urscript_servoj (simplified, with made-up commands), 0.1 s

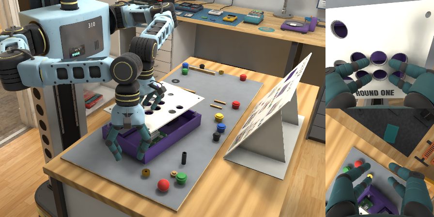R joints 96 35 -86 66 -100 95 -14, 616 -275 149, 14 -14 -98, -72 -69 0, 38, tips 19 -27 131, 19 27 131, -19 27 131, -19 -27 131. L joints 103 -1 -99 68 -74 87 -27, 480 -67 118, -1 0 -100, -9 -100 0, 33, tips 18 23 109, 19 -26 111, -19 -24 110, -19 26 110. Torso joints 657. Base. Camera 1082 -743 679, -52 68 -52, 78 63 3
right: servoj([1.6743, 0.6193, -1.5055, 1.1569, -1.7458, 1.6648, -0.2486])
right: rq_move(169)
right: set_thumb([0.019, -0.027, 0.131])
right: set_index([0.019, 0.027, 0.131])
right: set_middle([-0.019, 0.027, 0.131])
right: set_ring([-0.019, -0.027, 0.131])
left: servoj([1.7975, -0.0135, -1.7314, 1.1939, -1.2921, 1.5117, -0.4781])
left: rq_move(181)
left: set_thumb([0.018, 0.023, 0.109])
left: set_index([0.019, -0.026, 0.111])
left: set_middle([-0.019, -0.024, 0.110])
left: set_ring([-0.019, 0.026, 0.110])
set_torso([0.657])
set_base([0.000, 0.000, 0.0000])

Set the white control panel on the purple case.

right: servoj([1.6745, 0.6186, -1.5054, 1.1577, -1.7457, 1.6652, -0.2472])
right: rq_move(170)
left: servoj([1.7837, -0.0527, -1.7361, 1.1596, -1.3034, 1.4990, -0.4854])
left: rq_move(215)
left: set_thumb([0.018, 0.010, 0.100])
left: set_index([0.019, -0.002, 0.093])
left: set_middle([-0.019, -0.003, 0.092])
left: set_ring([-0.019, 0.003, 0.094])
set_base([0.000, 0.000, 0.0001])
